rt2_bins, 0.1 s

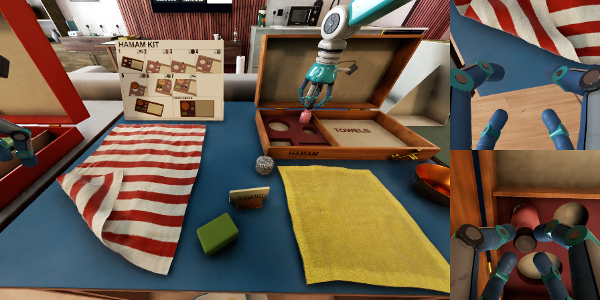R 571 -430 94, 0 -1 -100, -53 85 -1, 28, tips 0 -21 123, 21 0 123, 0 21 123, -21 0 123. L 360 251 171, 0 0 -100, 31 -95 0, 55, tips 0 34 123, 34 0 123, 0 -34 123, -34 0 123. Base. Head -14 42. Camera 158 -20 324, 72 -18 -67, -24 -97 0

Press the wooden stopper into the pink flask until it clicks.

0 128 128 133 128 128 128 198 128 128 128 128 128 128 128 128 128 128 128 128 128 128 128 128 128 128 143 128 128 128 128 128 128 128 128 128 128 128 128 128 128 128 128 128
